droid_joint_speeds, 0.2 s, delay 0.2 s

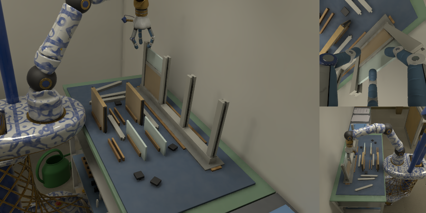R joints -7 24 13 71 -5 79 4, 561 144 327, 10 3 -99, 96 27 10, 53, tips 0 -34 147, 30 17 146, -30 17 146. Torso joints 584. Base. Camera -43 -1129 818, 43 74 -51, 89 -46 9

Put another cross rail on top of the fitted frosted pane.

[-0.04, -0.29, 0.23, 0.88, 0.07, -0.56, -0.62, 0.63, 0.000, 0.000, 0.000, 0.000, 0.000, 0.000, 0.000, 0.000, 0.000, 0.000, 0.000, 0.000, 0.00]
